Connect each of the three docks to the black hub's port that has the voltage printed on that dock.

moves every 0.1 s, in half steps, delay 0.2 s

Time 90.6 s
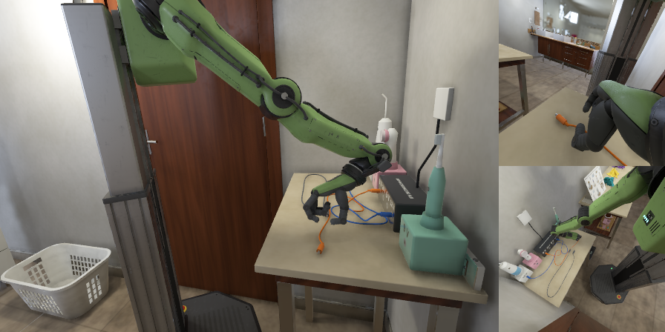C516 R540588390478591465403482513015t517526606i517568608m506543574r490540566e517510406

R496504491499500498500
R490510481497498497500
R482518468495498493500
R480526463495496489500
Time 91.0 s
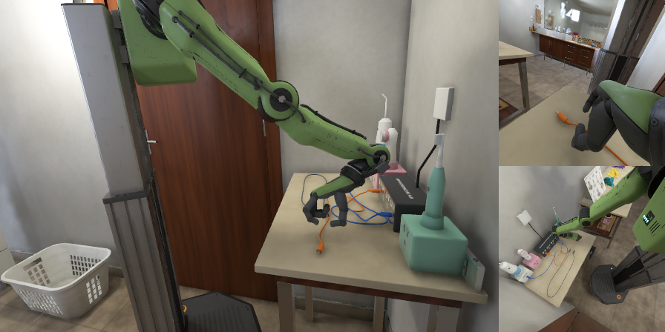C516 R540589389480591464402483513015t517526606i517568608m506543574r490540566e516512406

R483532466497496488500
R487532475498496490500
R494528487498498490500
R498522494499498492500
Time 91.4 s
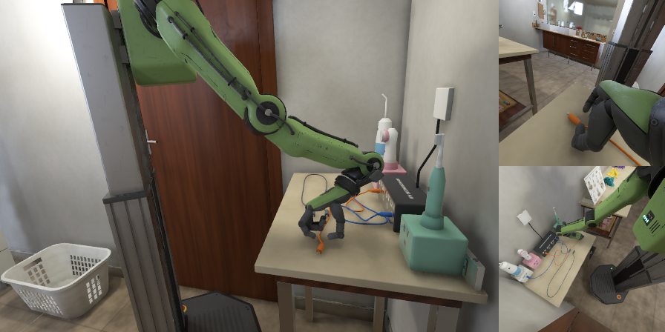C516 R536595382487591461401490511015t517526606i517568608m506543574r490540566e508518401

R499510498500498496500
hold
hold
hold
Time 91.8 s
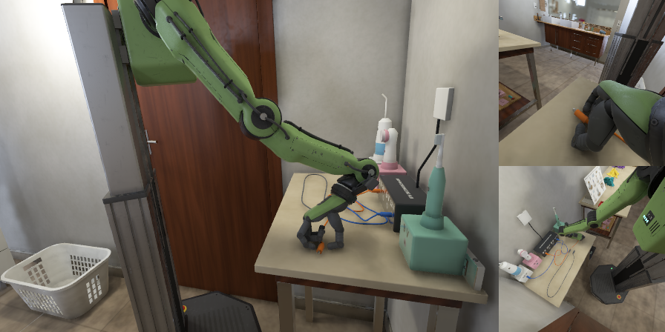C516 R536599380492592461401496509015t517526606i517568608m506543574r490540566e505520400

hold
Rt500504500i500496500
Rt500505500i500495500
Ri501495500
Ri501495500
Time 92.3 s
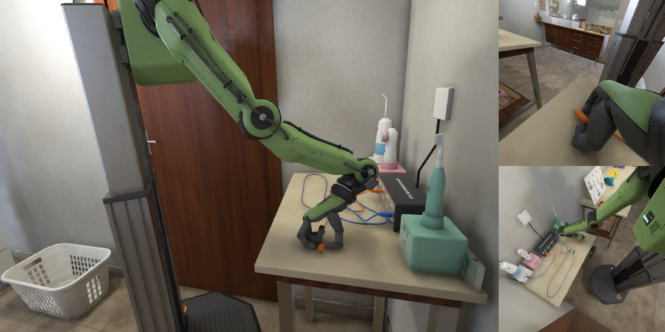C516 R536599380492592461400496509012t517528606i517566608m506543574r490540566e505520400

Ri501495500
Rt500502500i500495500
Rt500503500i500495500
Rt500499500i500499499
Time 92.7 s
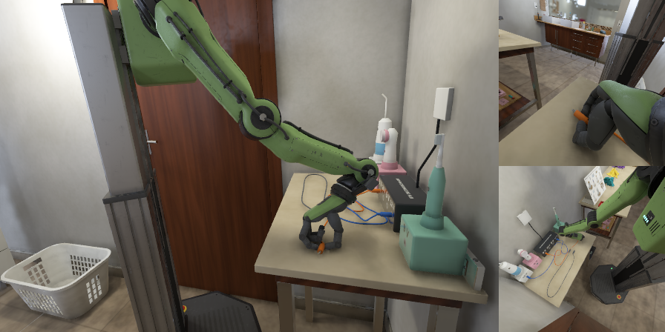C516 R536599380492592461400496509006t518531606i518560608m506543574r490540566e505520400

Rt500502499i500498498m500500499r500501499
Rt501504498i501496497m500500497r500500497
Rt501506498i501495498r500500497
Rt500505498i501494498m500500497r500500497
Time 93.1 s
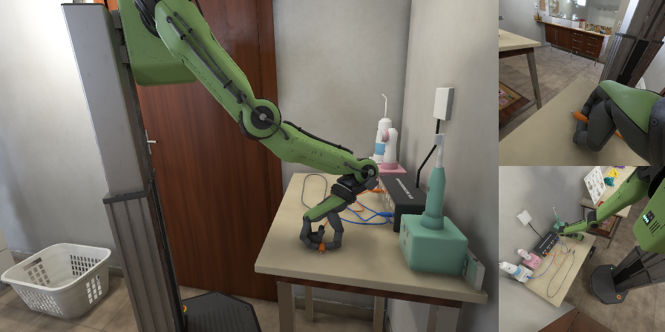C516 R536599380492592461400496509004t517532606i518558607m507543573r490540565e505520400

Rt500505498m500500497r500500497
Rt500505498i501494497m500500497r500500497
Rt501505498m500500497r500500497
Rm500500497r500501497
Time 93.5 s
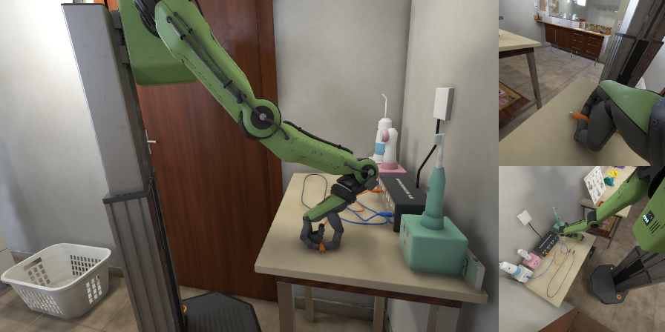C516 R536599380492592461400496509001t517534605i519557608m507544569r490540561e505520400

hold
R500494500499500503500m500500497r500501498
R501484502499502507500
R504474500493508505500
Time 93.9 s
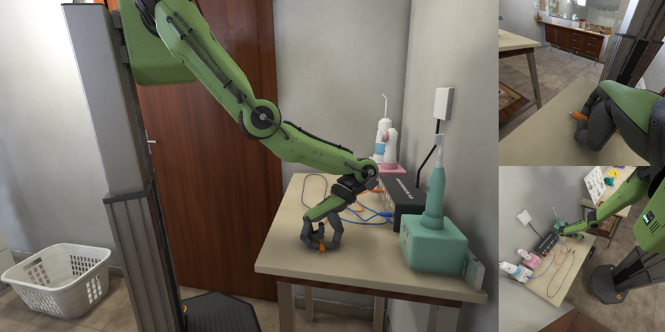C516 R536599380492592461401495509001t518535605i518557608m507544566r490541558e505520400

R508468499482518499500m500501499r500501499
R510470498473528492500
R511474500465536484500
R513478499457542475500
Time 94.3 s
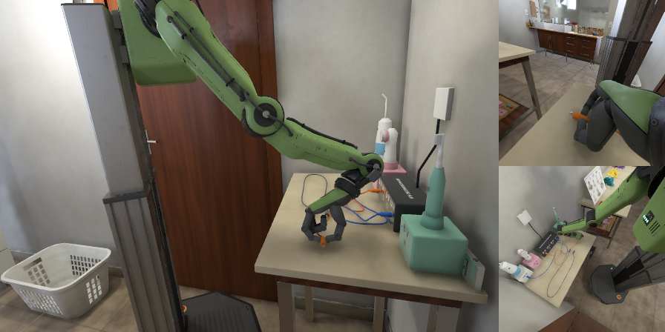C516 R537593380487588454402496519001t518535606i518557608m507544563r490542556e507519400

R513480499452548468500
R512484497450552465500
R514486496450556460500
R515488496451558458500
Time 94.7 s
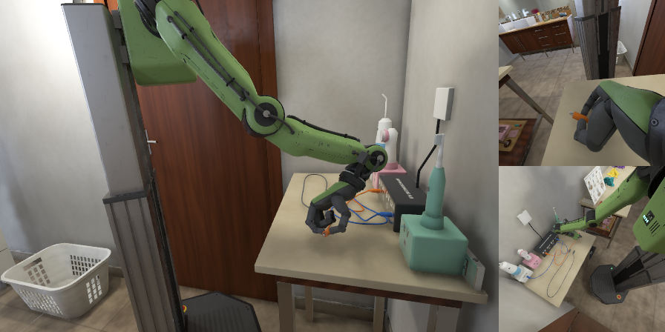C516 R539588378484572432415525547001t518535606i518557608m507544563r490542556e507519400

R515488496453560455500
R515490496457562455500
R514490496459562455500
R515490496461564456500
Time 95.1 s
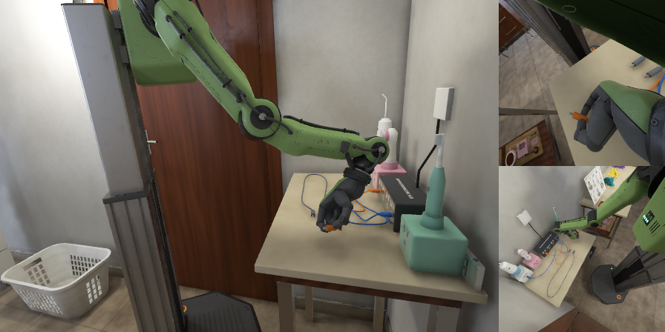C516 R542585377470552420455567560001t518535605i518557608m507544563r490542556e505520398

R514492496464566457500
R515494496466566456500
R513494494468568455500
R513494494470568454500
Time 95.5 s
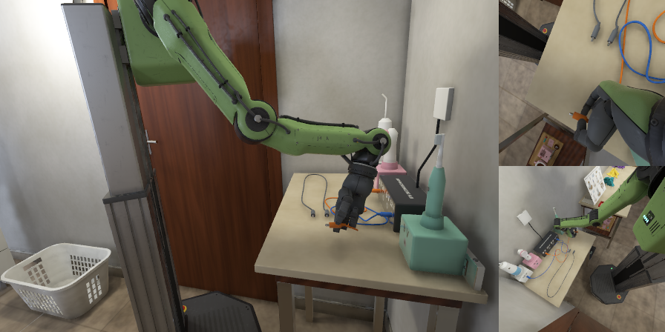C516 R544582376448543427508588546001t518535605i518557608m507544563r490542556e502521394

R512492493473570453500
R512494493475570452500
R511496495478570453500
R510496493481570451500
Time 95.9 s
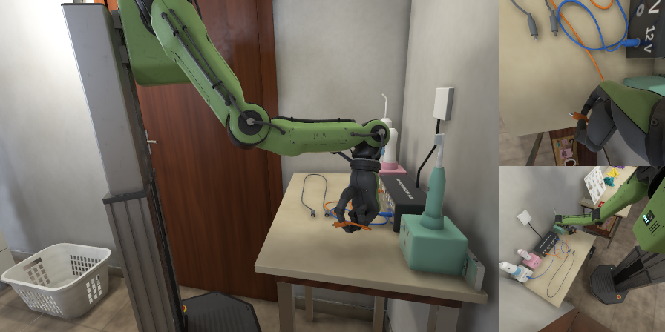C516 R547581375431551449555583510001t518535605i518557608m507544563r490542556e498522390

R510496493484568448500
R508498494488568446500
R508498494492568445500
R509500496496568445500
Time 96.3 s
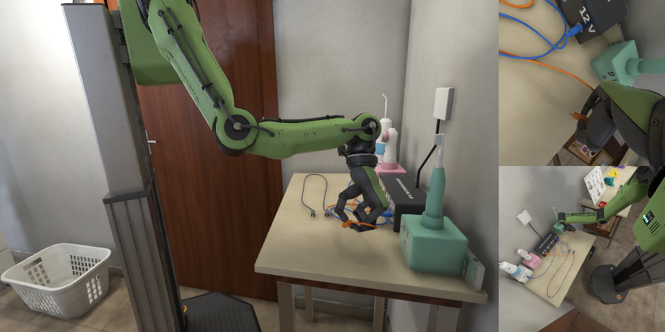C516 R549581375435572476575556465001t518535605i518557608m507544563r490542556e491524384

R509502496501568445500
R509504496505568446500
R511506495510568446500
R511508495513570449500
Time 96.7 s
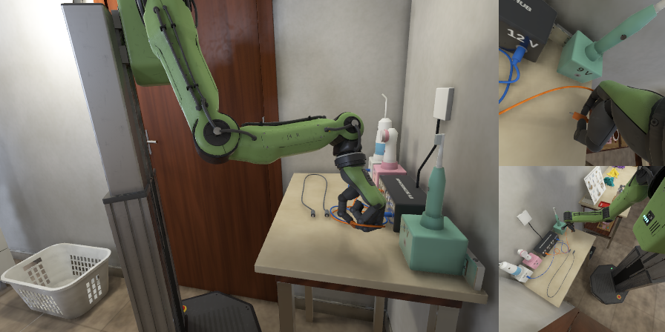C516 R552582375465593502564526428001t518535605i518557608m507544563r490542556e482526378

R511510495518572451500
R514512496522572454500
R514516496523572457500
R516518497524570464500
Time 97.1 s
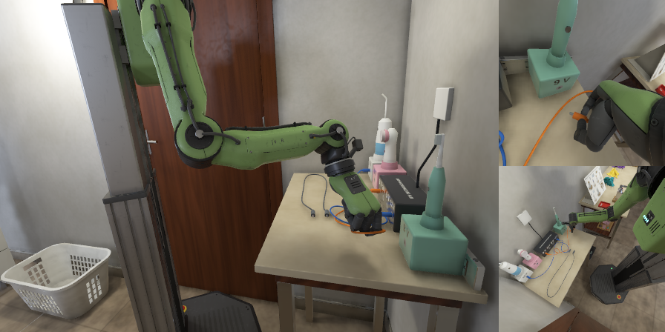C516 R557584375508598521527518405001t518535605i518557608m507544563r490542556e474526373

R516520497522562469500
R518522497517548480500
R515526496511530491500
R512520497506514498500
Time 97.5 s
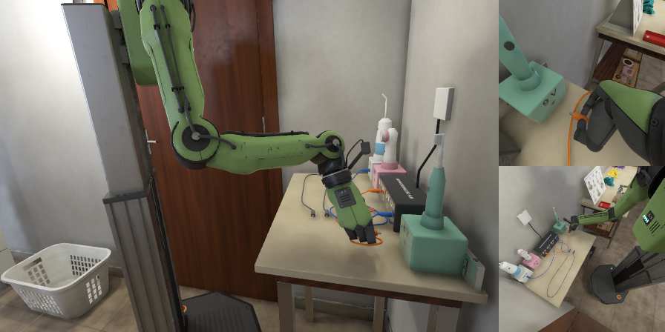C516 R562588375543587524487533406001t518535605i518557608m507544563r490542556e472527374

hold
hold
hold
hold
